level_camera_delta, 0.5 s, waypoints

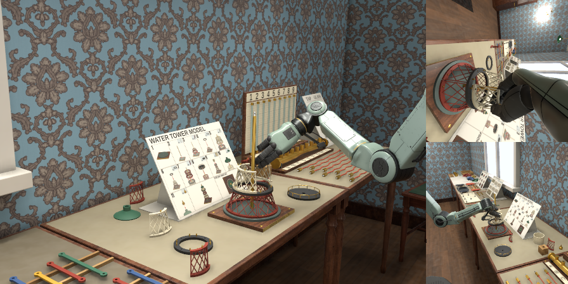R 172 412 1519, -65 68 33, -47 -2 -88, 0, tips 19 48 148, 30 64 149, 9 66 149, -14 51 67. Base. Camera 1348, 0 22 98, 100 -1 0

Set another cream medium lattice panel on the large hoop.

R500509500500500499500t500514494i500495498m499492496r500500500 B500500500
